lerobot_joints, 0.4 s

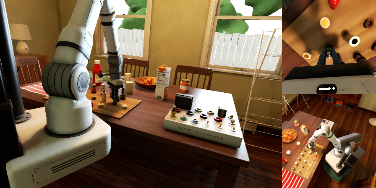R joints -35 29 125 1 26 40, 405 245 49, 0 1 -100, 10 100 1, 19. Torso joints 437. Base. Camera -117 -536 400, 65 69 -32, 74 -67 6
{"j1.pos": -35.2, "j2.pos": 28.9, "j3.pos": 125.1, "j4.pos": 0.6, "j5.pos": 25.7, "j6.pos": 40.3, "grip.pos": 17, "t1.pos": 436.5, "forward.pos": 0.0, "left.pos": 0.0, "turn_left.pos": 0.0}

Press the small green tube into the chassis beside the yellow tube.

{"j1.pos": -34.9, "j2.pos": 24.0, "j3.pos": 124.7, "j4.pos": 0.5, "j5.pos": 31.0, "j6.pos": 40.0, "grip.pos": 0, "t1.pos": 436.6, "forward.pos": 0.2, "left.pos": 0.0, "turn_left.pos": 0.0}
